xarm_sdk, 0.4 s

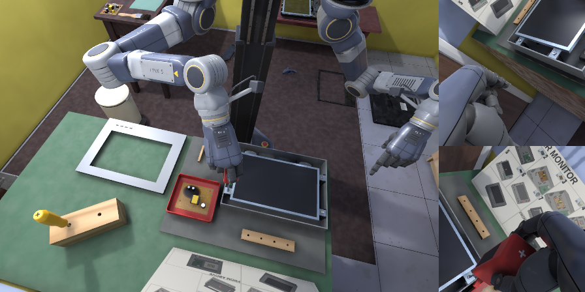R 515 -75 1074, -2 4 -100, 93 36 0, 35, tips 22 21 124, 22 72 125, 6 70 125, -10 43 56, -22 42 51. L 404 390 975, 0 0 -100, -83 56 0, 72, tips 15 13 123, 15 -106 124, 6 -44 75, -10 -40 66, -21 -39 60. Base. Camera 760 -86 1576, -52 -3 -86, -8 100 1
right.set_servo_cartesian([515.2, -75.1, 1074.1, -179.9, -2.3, 110.8])
right.set_gripper_position(311)
right.move_thumb(21.6, 20.5, 124.2)
right.move_index(22.3, 71.5, 125.4)
right.move_middle(6.0, 69.8, 124.8)
right.move_ring(-9.9, 43.2, 56.1)
right.move_little(-21.8, 41.6, 50.7)
left.set_servo_cartesian([404.4, 390.2, 975.3, 179.9, -0.1, -123.7])
left.set_gripper_position(641)
left.move_thumb(15.4, 12.7, 122.7)
left.move_index(15.1, -105.8, 123.6)
left.move_middle(6.3, -43.6, 74.5)
left.move_ring(-9.6, -40.5, 65.7)
left.move_little(-21.4, -39.0, 60.1)
base.move(0.0, 0.0, 0.0)

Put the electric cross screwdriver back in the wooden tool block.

right.set_servo_cartesian([515.6, -74.8, 1077.6, -180.2, -2.5, 118.7])
right.set_gripper_position(174)
right.move_thumb(23.6, 61.6, 108.2)
right.move_index(21.4, 51.3, 119.5)
right.move_middle(5.0, 51.8, 117.8)
right.move_ring(-10.0, 42.8, 56.0)
right.move_little(-21.1, 40.7, 51.5)
left.set_servo_cartesian([404.1, 390.3, 975.1, 180.0, -0.1, -123.7])
left.set_gripper_position(640)
left.move_index(15.0, -105.9, 123.7)
left.move_middle(5.5, -43.6, 74.1)
left.move_ring(-9.7, -40.7, 65.0)
left.move_little(-20.8, -39.3, 59.7)
base.move(0.0, 0.1, 0.0)
